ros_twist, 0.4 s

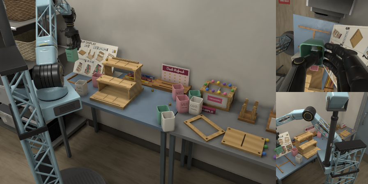R 408 686 277, -4 -4 -100, 81 58 -5, 0, tips 0 -9 175, 30 16 177, 0 13 179, -30 12 176. Base. Camera -137 -1249 1020, 43 74 -52, 85 -52 -3

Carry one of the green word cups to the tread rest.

twist: {linear: {x: -0.007, y: 0.017, z: -0.168}, angular: {x: -0.01, y: 0.01, z: -0.29}}
gripper: {position: 0.000}
thumb: {thumb_x: 0.000, thumb_y: 0.000, thumb_z: 0.000}
index: {index_x: 0.000, index_y: 0.000, index_z: 0.000}
middle: {middle_x: 0.000, middle_y: 0.000, middle_z: 0.000}
ring: {ring_x: 0.000, ring_y: 0.000, ring_z: 0.000}
cmd_vel: {linear: {x: 0.000, y: 0.000}, angular: {z: 0.000}}
